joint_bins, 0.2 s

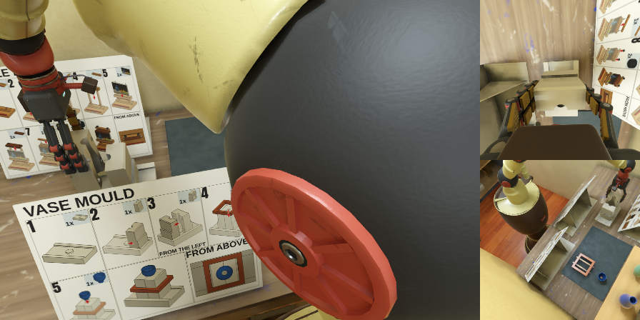R joints -26 40 21 66 2 56 -59, 666 324 185, -5 1 -100, 99 -10 -5, 89. Torso joints 303. Base. Camera 120 145 674, 61 -26 -75, -35 -94 4

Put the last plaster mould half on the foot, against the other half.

129 133 131 127 127 121 126 144 128 128 128 128
